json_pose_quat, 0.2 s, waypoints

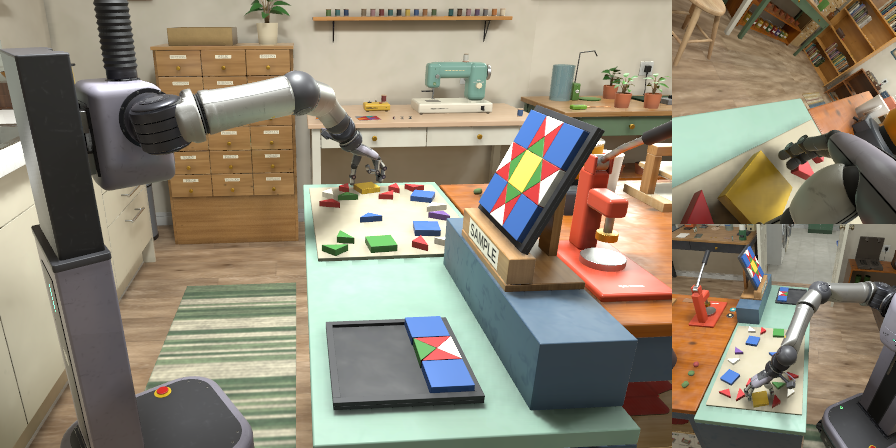R 644 -59 841, 0 0 -100, 97 -22 0, 70, tips 12 -3 105, 20 81 106, 5 80 106, -8 34 55. Base. Camera -278 -1200 1269, 54 76 -36, 81 -58 0
{"arm": {"position": [0.644, -0.059, 0.841], "rotation": [0.001, -0.782, -0.623, 0.001], "gripper": 0.070, "thumb": [0.012, -0.003, 0.105], "index": [0.020, 0.081, 0.106], "middle": [0.005, 0.080, 0.106], "ring": [-0.008, 0.034, 0.055]}, "base": [0.000, 0.000, 0.000]}

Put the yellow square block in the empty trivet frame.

{"arm": {"position": [0.646, -0.059, 0.832], "rotation": [-0.002, -0.784, -0.621, 0.000], "gripper": 0.066, "thumb": [0.013, 0.000, 0.105], "index": [0.020, 0.078, 0.106], "middle": [0.005, 0.076, 0.106]}}
